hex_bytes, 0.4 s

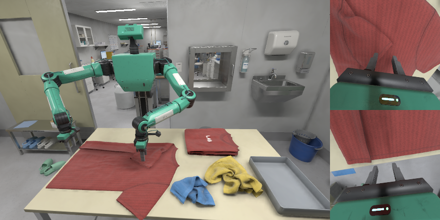R -638 613 797, 0 100 -2, -6 -2 -100, 43. L -144 601 678, -1 100 -2, -8 -2 -100, 42. Base. Camera 679, -2 42 91, 100 4 0

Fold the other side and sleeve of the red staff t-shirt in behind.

6F79A97C883B7F07FEAF771095777A81F8027FEAE1800800800
